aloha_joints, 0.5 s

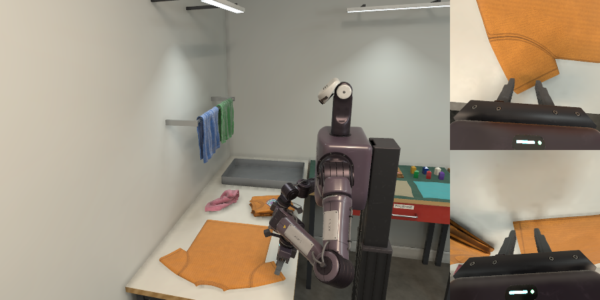R joints -25 38 -29 132 6 -72 41, 338 -160 839, 42 0 -91, 0 100 0, 38. L joints -3 50 -36 135 -82 -67 137, 266 177 840, 26 0 -96, 1 -100 0, 44. Torso joints 774. Base. Camera 151 1306 1713, 26 -92 -31, -96 -26 -4
[-0.058, 0.871, -0.629, 2.354, -1.439, -1.162, 2.398, 0.40, -0.442, 0.663, -0.512, 2.300, 0.105, -1.254, 0.710, 0.35, 0.774, 0.000, 0.000, 0.000]

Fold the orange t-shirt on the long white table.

[-0.097, 0.964, -0.672, 2.319, -1.115, -1.126, 2.139, 0.40, -0.385, 0.661, -0.567, 2.234, 0.128, -1.222, 0.718, 0.35, 0.774, 0.000, 0.000, 0.000]
